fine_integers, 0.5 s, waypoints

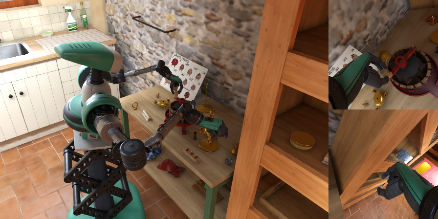R 555 -399 1060, 36 -21 -91, 79 -45 42, 18, tips 15 24 124, 15 70 126, 6 43 74, -10 40 66, -21 39 60. L 557 231 963, 0 1 -100, -100 -1 0, 21, tips 15 -29 125, 24 -65 126, 7 -64 126, -10 -40 66, -22 -40 59. Base. Camera -2 -1305 1889, 25 80 -55, 95 -30 -1
55491,-39909,106035,23812,13795,2923,1792,1481,2368,12407,1516,7005,12573,627,4314,7368,-983,3991,6616,-2108,3931,5989,55678,23144,96272,-22324,22079,123,2114,1522,-2880,12476,2398,-6548,12618,675,-6442,12600,-989,-4046,6597,-2164,-3958,5920,0,0,0

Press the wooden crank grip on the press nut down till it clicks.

55552,-39833,106107,23818,13843,2918,1781,1469,2380,12407,1505,6897,12567,589,4355,7310,-989,3982,6610,-2168,3942,5942,55678,23144,96672,-22324,22087,130,614,1525,-3186,12448,2348,-6097,12518,655,-6253,12457,-987,-4045,6189,-2086,-3959,5673,0,-8,2
